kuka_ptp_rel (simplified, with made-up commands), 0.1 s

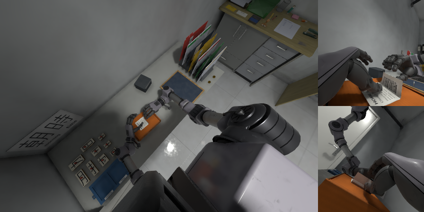R joints 10 13 57 110 -97 -112, 378 -108 115, 6 88 -47, 1 47 88, 28, tips 16 26 123, 22 68 125, 5 68 125, -12 66 122, -32 68 110. L joints -3 -6 73 105 -56 -76, 415 -44 110, 19 -91 -37, -77 10 -64, 73, tips 18 -5 125, 25 -93 125, 5 -93 125, -15 -93 122, -38 -92 108. Torso joints 617. Base. Camera 196 -38 901, 22 -23 -95, -73 -69 0

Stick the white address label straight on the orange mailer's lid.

R: PTP_REL {A1 -0.06, A2 0.69, A3 0.05, A4 0.65, A5 -0.36, A6 0.15}
R: GRIP(28.6)
L: PTP_REL {A1 -0.05, A2 0.09, A3 0.11, A4 0.00, A5 0.00, A6 0.09}
L: GRIP(89.9)
L: SET_thumb({thumb_x -0.2, thumb_y 1.0, thumb_z 0.3})
